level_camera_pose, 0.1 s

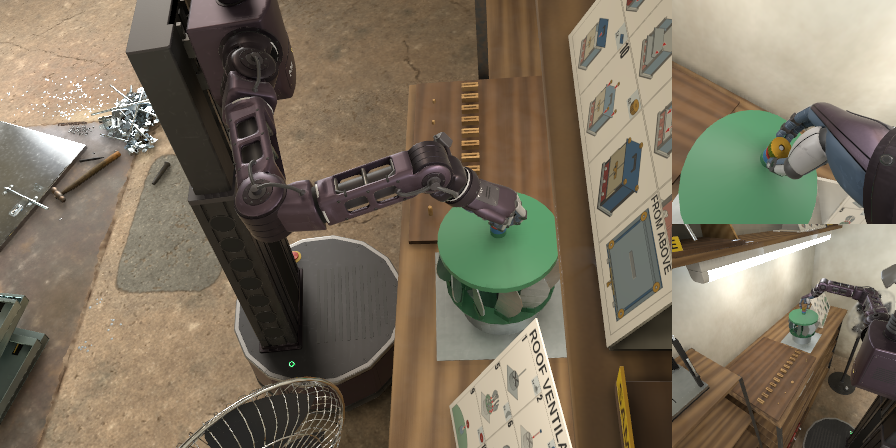R 85 1085 846, 4 98 19, 97 0 -23, 28, tips 13 19 104, 19 59 105, 6 60 105, -8 33 51, -18 33 46. Base. Camera 1356, -14 77 62, 98 18 0
R521771461504598519597500477028t500500500i500500500m500500500r500500500l500500500 B500500500

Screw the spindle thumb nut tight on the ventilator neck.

R521771462498600506596500528029i500501500r500500503l501500502
